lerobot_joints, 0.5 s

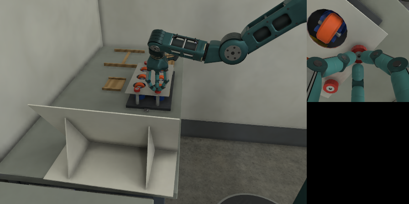R joints -37 40 58 -38 -86 -107, 547 265 114, -1 1 -100, -79 61 1, 10, tips 0 -12 153, 12 7 154, -13 7 154. Torso joints 810. Base. Camera -176 830 632, 67 -50 -55, -60 -80 1
{"j1.pos": -36.6, "j2.pos": 40.2, "j3.pos": 57.5, "j4.pos": -37.8, "j5.pos": -86.0, "j6.pos": -106.9, "grip.pos": 7, "thumb_x.pos": 0.0, "thumb_y.pos": -12.3, "thumb_z.pos": 152.9, "index_x.pos": 11.9, "index_y.pos": 6.9, "index_z.pos": 153.5, "middle_x.pos": -12.7, "middle_y.pos": 7.3, "middle_z.pos": 154.2, "t1.pos": 810.2, "forward.pos": 0.0, "left.pos": 0.0, "turn_left.pos": 0.0}

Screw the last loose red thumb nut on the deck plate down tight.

{"j1.pos": -31.9, "j2.pos": 30.5, "j3.pos": 73.7, "j4.pos": -13.5, "j5.pos": -66.4, "j6.pos": -159.1, "grip.pos": 7, "thumb_x.pos": 0.0, "thumb_y.pos": -12.9, "thumb_z.pos": 152.6, "index_x.pos": 11.5, "index_y.pos": 6.2, "index_z.pos": 152.8, "middle_x.pos": -11.9, "middle_y.pos": 6.9, "middle_z.pos": 152.7, "t1.pos": 810.5, "forward.pos": 0.0, "left.pos": 0.0, "turn_left.pos": 0.0}
